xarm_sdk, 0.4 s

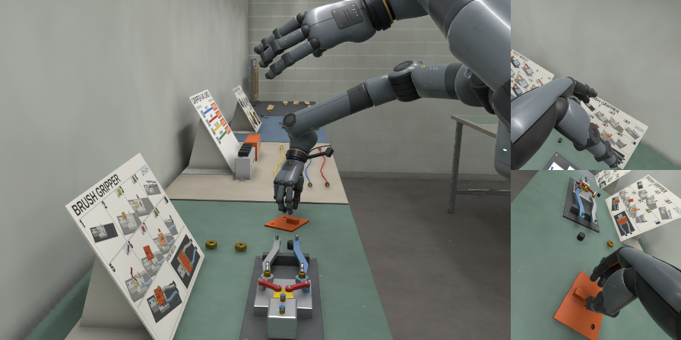R 497 -548 57, -1 0 -100, 54 84 0, 28, tips 16 25 124, 26 69 124, 6 69 124, -13 40 66. L 540 2 500, 49 -68 -55, -80 -60 4, 96, tips 17 13 122, 29 -106 123, 6 -107 125, -18 -107 121. Base. Camera 599 853 505, 0 -97 -23, -100 0 0
right.set_servo_cartesian([497.3, -548.5, 57.5, -179.7, -0.7, 147.6])
right.set_gripper_position(247)
right.move_thumb(16.5, 24.6, 123.7)
right.move_index(25.6, 69.2, 124.4)
right.move_middle(5.6, 68.8, 124.1)
right.move_ring(-13.1, 40.4, 66.4)
left.set_servo_cartesian([540.2, 2.2, 500.0, 175.4, -56.5, -49.0])
left.set_gripper_position(850)
left.move_thumb(16.8, 12.6, 122.0)
left.move_index(29.1, -106.0, 123.5)
left.move_middle(5.6, -106.9, 124.6)
left.move_ring(-18.0, -107.0, 121.0)
base.move(0.0, 0.0, 0.0)

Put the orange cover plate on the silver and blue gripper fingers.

right.set_servo_cartesian([497.6, -550.8, 38.9, -179.7, -0.7, 147.1])
right.set_gripper_position(249)
right.move_thumb(16.5, 24.3, 123.7)
right.move_index(25.4, 69.3, 124.4)
right.move_middle(5.6, 69.0, 124.2)
right.move_ring(-13.2, 40.4, 66.5)
left.set_servo_cartesian([539.8, 2.3, 500.3, 175.4, -56.5, -49.0])
base.move(0.1, 0.0, 0.0)
